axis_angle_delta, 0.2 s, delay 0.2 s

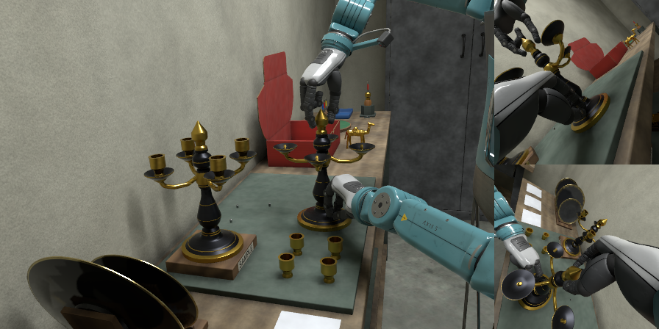R 434 -15 233, 0 -1 -100, 61 79 -1, 18, tips 15 24 125, 15 70 126, 6 44 70. L 404 20 48, 41 -49 -77, -49 59 -64, 0, tips 15 -41 124, 22 -51 125, 4 -49 125. Camera 288 810 408, 34 -89 -30, -94 -33 -8

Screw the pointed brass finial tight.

right position: 0.2 0.1 0.1; rotation: 0.01 0.00 1.00 33.8; gripper: 1.8; thumb: 0.0 0.0 0.0; index: 0.0 -0.1 0.0; middle: 0.0 0.0 0.3
left position: 0.0 0.0 0.0; thumb: 0.1 -0.3 -0.1; index: -0.1 0.2 -0.1; middle: 0.0 0.0 0.0
